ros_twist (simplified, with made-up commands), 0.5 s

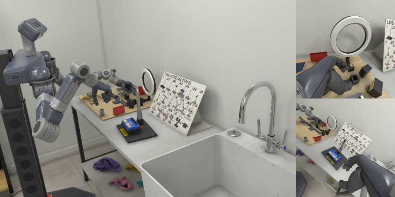R 346 -330 293, -8 16 -98, 91 42 0, 35, tips 15 22 125, 23 71 125, 7 72 125, -10 41 66, -22 39 59. L 619 307 75, 17 -69 -71, -97 -24 0, 37, tips 15 -21 124, 24 -73 125, 6 -73 125, -10 -40 66, -21 -39 60. Base. Camera 227 -1756 828, 23 91 -36, 96 -27 -8

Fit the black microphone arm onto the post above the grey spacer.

right_twist: {linear: {x: 0.000, y: -0.001, z: 0.000}, angular: {x: 0.00, y: 0.00, z: 0.00}}
right_gripper: {position: 0.036}
right_thumb: {thumb_x: 0.000, thumb_y: 0.000, thumb_z: 0.000}
right_index: {index_x: 0.000, index_y: 0.000, index_z: 0.000}
right_middle: {middle_x: 0.000, middle_y: 0.000, middle_z: 0.000}
right_ring: {ring_x: 0.000, ring_y: 0.000, ring_z: 0.000}
right_little: {little_x: 0.000, little_y: 0.000, little_z: 0.000}
left_twist: {linear: {x: 0.014, y: -0.055, z: -0.018}, angular: {x: -0.01, y: -0.01, z: 0.00}}
left_gripper: {position: 0.037}
left_thumb: {thumb_x: 0.000, thumb_y: 0.000, thumb_z: 0.000}
left_index: {index_x: 0.000, index_y: 0.000, index_z: 0.000}
left_middle: {middle_x: 0.000, middle_y: 0.000, middle_z: 0.000}
left_ring: {ring_x: 0.000, ring_y: 0.000, ring_z: 0.000}
left_little: {little_x: 0.000, little_y: 0.000, little_z: 0.000}
cmd_vel: {linear: {x: 0.000, y: 0.000}, angular: {z: 0.000}}
